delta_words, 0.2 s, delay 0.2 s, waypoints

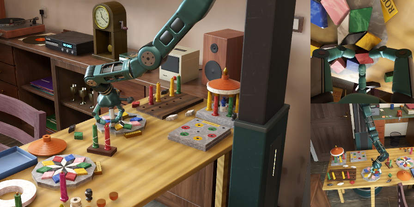R -186 753 1662, 0 100 0, -69 0 -72, 36, tips 0 -27 136, 22 13 136, -22 13 136. Base. Camera 1615, 0 37 93, 100 0 0

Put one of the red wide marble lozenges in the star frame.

R left 1 open 7t500496500i504502500m496502500 B500500500
